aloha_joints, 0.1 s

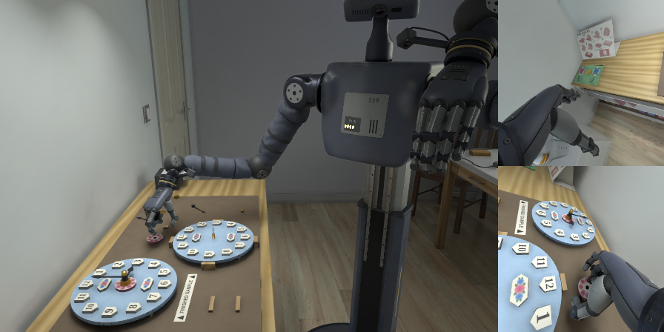R joints 0 30 31 87 53 -74 -30, 456 -499 64, 0 17 -98, 100 6 1, 37, tips 14 11 113, 15 83 115, 6 43 74, -10 40 66, -21 39 60. L joints 89 64 -55 122 76 -98 52, 475 268 456, 0 0 -100, -100 0 0, 96, tips 15 12 123, 21 -106 124, 4 -106 125, -12 -107 122, -28 -104 102. Torso joints 807. Base. Camera 1042 403 607, -71 -64 -30, -66 75 -2
[1.549, 1.109, -0.954, 2.122, 1.333, -1.718, 0.906, 1.00, 0.015, 0.012, 0.123, 0.021, -0.106, 0.124, 0.004, -0.106, 0.125, -0.012, -0.107, 0.122, -0.028, -0.104, 0.102, 0.004, 0.523, 0.535, 1.514, 0.927, -1.300, -0.517, 0.39, 0.014, 0.011, 0.113, 0.015, 0.083, 0.115, 0.006, 0.043, 0.074, -0.010, 0.040, 0.066, -0.021, 0.039, 0.060, 0.807, 0.000, 0.000, 0.000]

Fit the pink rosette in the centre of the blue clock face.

[1.550, 1.108, -0.954, 2.120, 1.333, -1.718, 0.905, 1.00, 0.015, 0.012, 0.123, 0.021, -0.106, 0.124, 0.004, -0.106, 0.125, -0.012, -0.107, 0.122, -0.028, -0.104, 0.102, 0.014, 0.459, 0.550, 1.556, 0.695, -1.217, -0.295, 0.39, 0.015, 0.011, 0.114, 0.015, 0.083, 0.115, 0.006, 0.043, 0.074, -0.010, 0.040, 0.066, -0.021, 0.039, 0.059, 0.806, 0.000, 0.000, 0.000]
